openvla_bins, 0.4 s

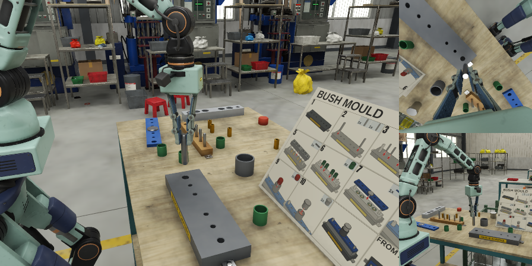R -41 8 745, 2 92 38, -98 -6 19, 17. Base. Camera 431, -1 -93 -38

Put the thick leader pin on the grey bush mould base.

129 139 114 128 128 128 17 128 128 128
